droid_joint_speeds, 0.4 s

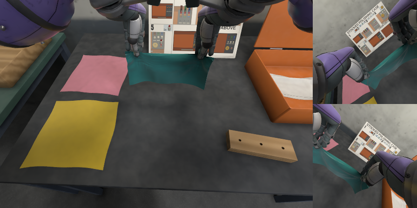R joints 124 47 -80 125 63 -91 76, 497 -113 221, 3 -1 -100, 100 -1 3, 0, tips 16 36 123, 21 50 124, 4 46 125, -12 47 122. L joints 112 34 -67 118 57 -95 64, 513 48 222, 3 0 -100, -98 18 -3, 0, tips 15 -33 124, 19 -48 125, 4 -45 125, -13 -47 121. Torso joints 395. Base. Head 0 54. Camera 171 0 444, 59 0 -81, 0 -100 0

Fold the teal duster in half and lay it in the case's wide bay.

[0.04, 0.01, 0.05, 0.08, 0.07, -0.07, 0.04, 1.00, 0.000, 0.000, 0.000, 0.000, 0.000, 0.000, 0.000, 0.000, 0.000, 0.000, 0.000, 0.000, 0.03, 0.01, 0.04, 0.08, 0.06, -0.08, 0.05, 1.00, 0.000, 0.000, 0.000, 0.000, 0.000, 0.000, 0.000, 0.000, 0.000, 0.000, 0.000, 0.000, 0.000, 0.000, 0.000, 0.000, 0.00, 0.00]
